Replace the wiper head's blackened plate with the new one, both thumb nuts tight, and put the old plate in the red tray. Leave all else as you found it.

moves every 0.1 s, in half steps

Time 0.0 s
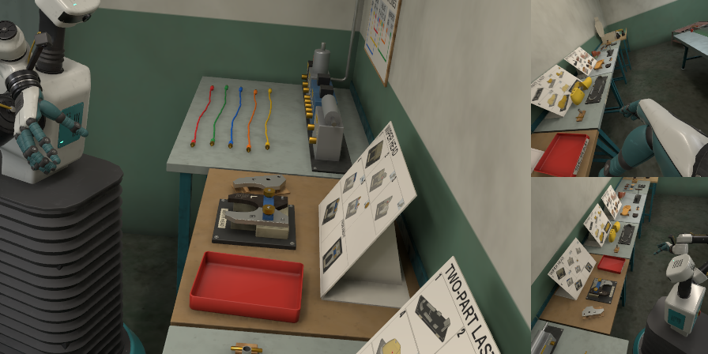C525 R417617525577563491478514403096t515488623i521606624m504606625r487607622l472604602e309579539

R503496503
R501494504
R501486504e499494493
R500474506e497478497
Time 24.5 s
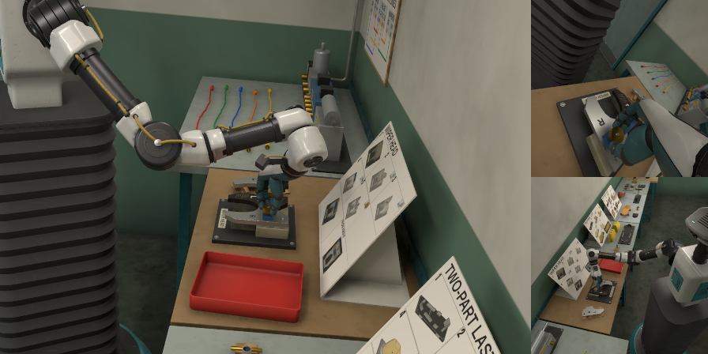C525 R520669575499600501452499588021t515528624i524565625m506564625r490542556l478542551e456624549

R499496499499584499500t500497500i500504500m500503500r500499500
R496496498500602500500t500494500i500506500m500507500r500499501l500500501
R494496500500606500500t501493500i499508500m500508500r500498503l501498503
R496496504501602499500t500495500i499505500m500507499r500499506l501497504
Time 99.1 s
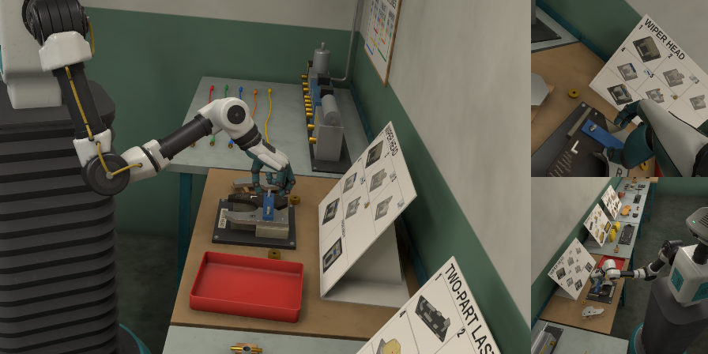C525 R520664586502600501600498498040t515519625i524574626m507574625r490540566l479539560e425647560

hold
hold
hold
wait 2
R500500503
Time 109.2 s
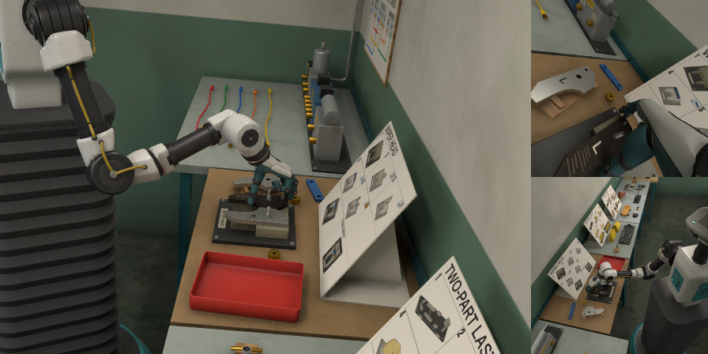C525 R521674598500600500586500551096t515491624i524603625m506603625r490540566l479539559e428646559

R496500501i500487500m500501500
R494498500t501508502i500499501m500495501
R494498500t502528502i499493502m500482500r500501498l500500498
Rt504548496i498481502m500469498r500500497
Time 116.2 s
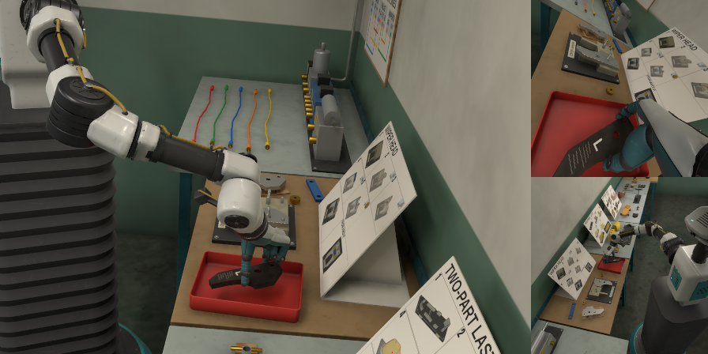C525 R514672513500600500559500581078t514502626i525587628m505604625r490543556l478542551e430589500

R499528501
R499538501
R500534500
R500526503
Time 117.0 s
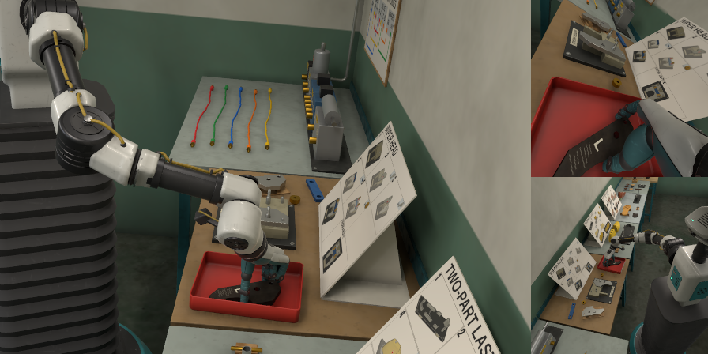C525 R514683513500600500558500581081t513500625i525587628m504604625r490543556l478542551e430605506

Rt500497500i500504501
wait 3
Ri499501500
hold
R499498501
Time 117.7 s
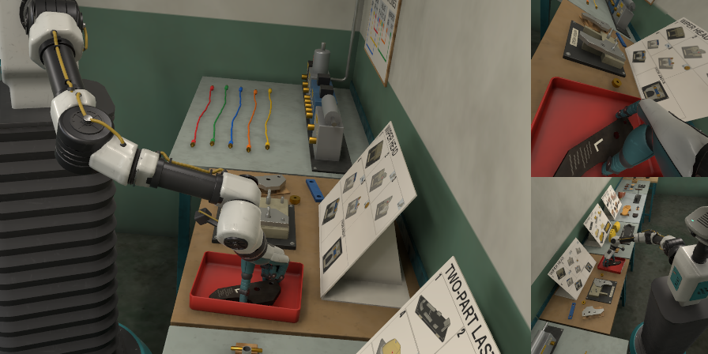C525 R514683513500600500559500581087t513497625i525591628m504607625r490543556l478542551e430605506

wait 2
R499496501
hold
Ri499500499
R499484501
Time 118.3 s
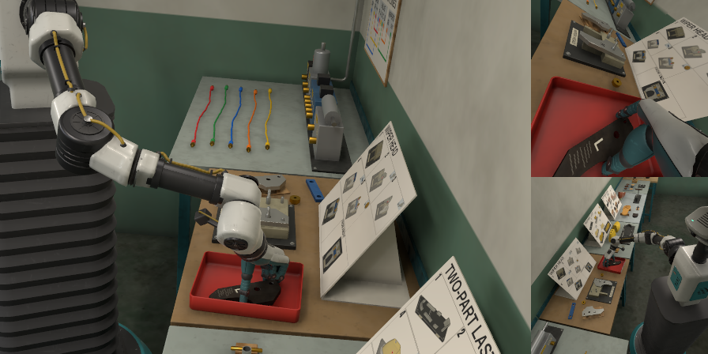C525 R515683512500600500559500581087t513497625i525591628m504607625r490543556l478542551e430605507

R499464501
R500438506i500502499
R502418520m500499500
R505420547t501496499i501510498m501498500r500499502l500498504
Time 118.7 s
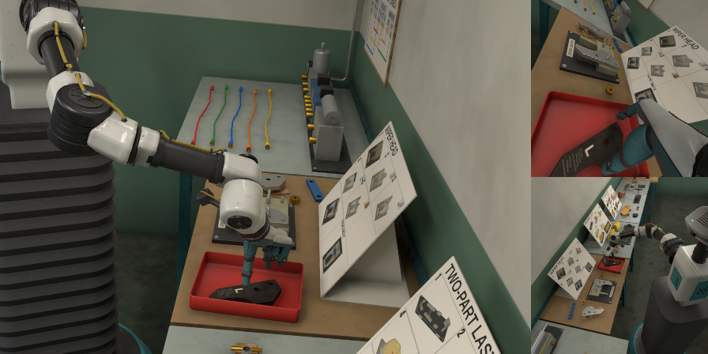C525 R515671515500600500559500581085t513497625i524588629m504606625r490543556l478542551e430593501

R509436581t501495499i500513497m502498500r500498506l500499503
R512452605t501494499i500513497r500499504l501498506
R513460612t501496499i500510497r500499503l500499503
R515464614r500500502l500500502
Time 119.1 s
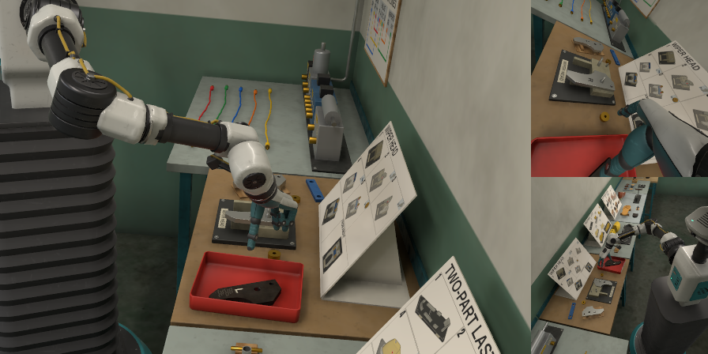C525 R518662535500600499558501581096t514491624i524599626m506605625r490541561l478539556e432585500

R516464613i500505498l500500502
R516464613r500500502
R516464613r500500502
R518464611r500500502l500500502
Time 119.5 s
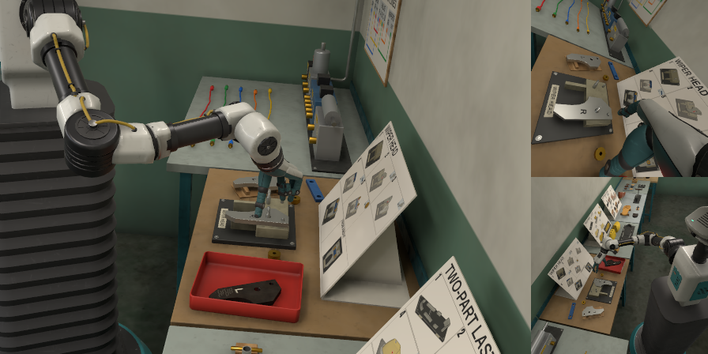C525 R521656555500600500559500581096t515490624i523599626m506605625r490541563l478539558e433607509

R519464613r500500502
R517466614l501500501
R513468612500502500500r500499501
R509470614
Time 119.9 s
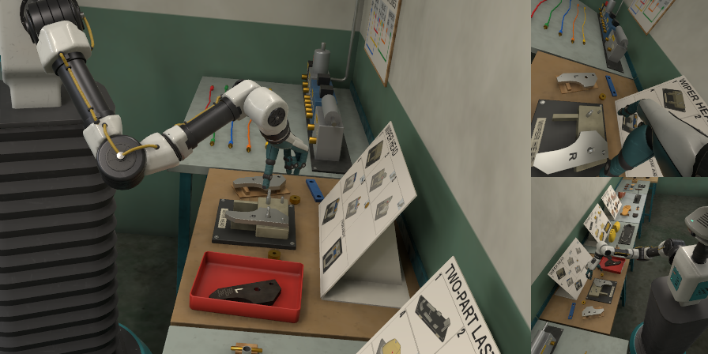C525 R525649580500600500559500580096t515490624i523599626m506605625r490540566l479539559e441627533

R505474615500502500500
R500480616
R496486617499502499500
R492490619
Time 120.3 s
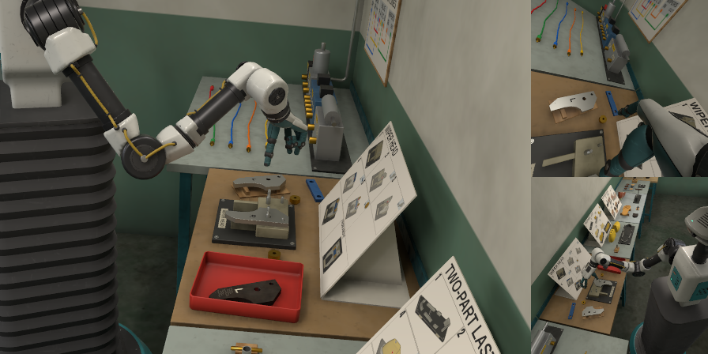C525 R525646601500600500560500580096t515490624i523599626m506605625r490540566l479539559e446636563

R488494617500502500500
R485502614500502500500
R484516612
R484538601
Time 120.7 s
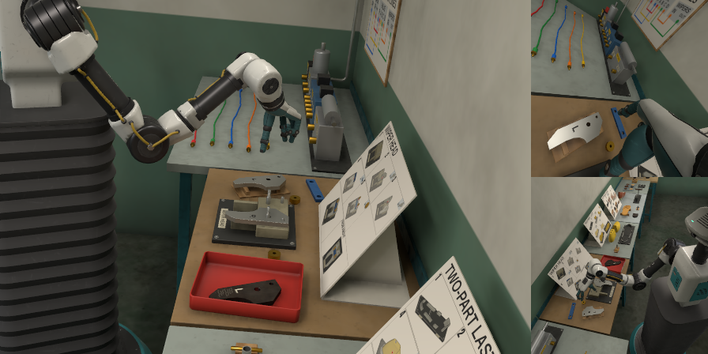C525 R522648627499600500561500579096t515490624i523599626m506605625r490540566l479539559e443637590

R488558582499502499500
R490572558
R494576535
R495566515
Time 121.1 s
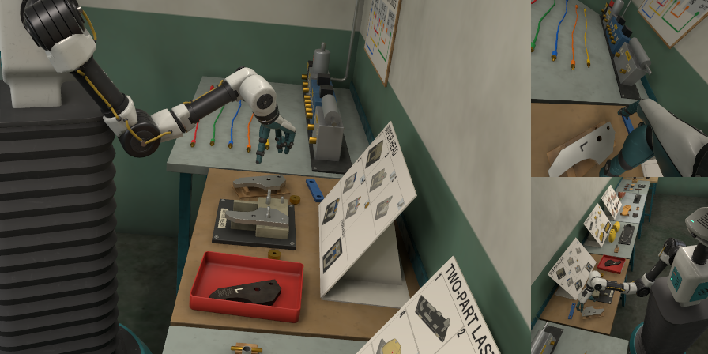C525 R521661638500600499562501579096t515490624i523599626m506605625r490540566l479539559e436638601

R497556506501502499500
R497536503
R497518503
R497502503
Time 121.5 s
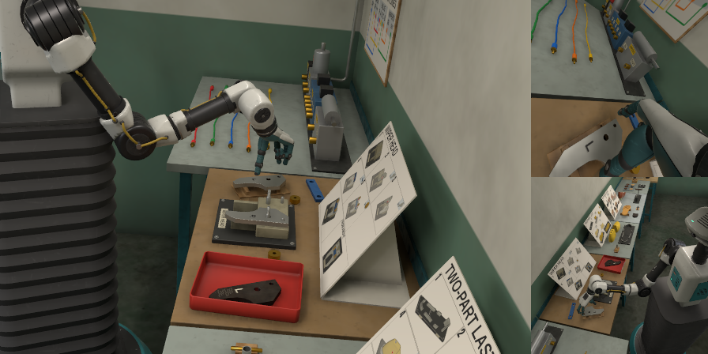C525 R521670638500600500563500578096t515490624i523599626m506605625r490540566l479539559e433640600

hold
hold
hold
R499512501
R498528504
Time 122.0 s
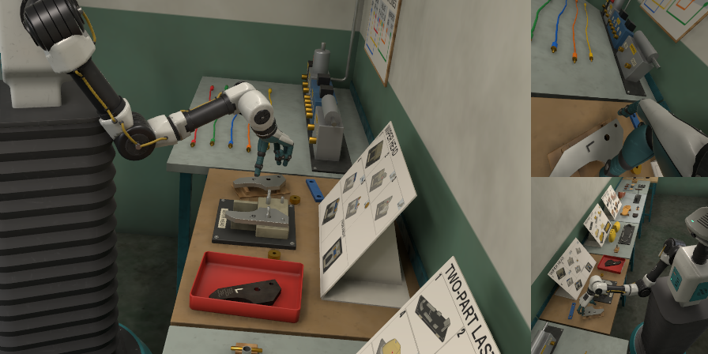C525 R521672638500600500563500578096t515490624i523599626m506605625r490540566l479539559e433640600

R498538504500498500500
R500536506
R498530504
R497520503t500508501i500499499m500494500
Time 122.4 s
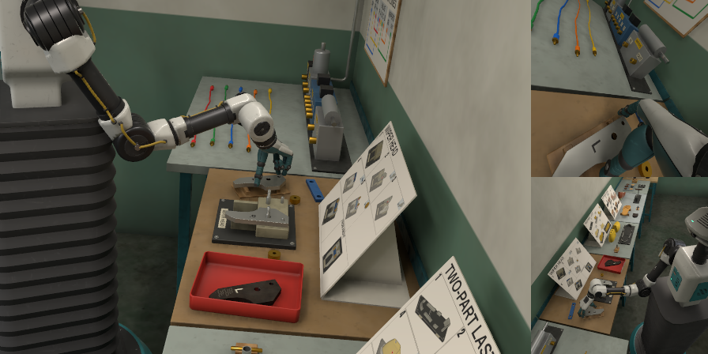C525 R521679639500600500562500579096t515490624i523599626m506605625r490540566l479539559e433640599

R496510501t500514501i500493499m500488500
R496502498m501500500
R494498497t500498500
R494498497t501509501i500504500m500492501
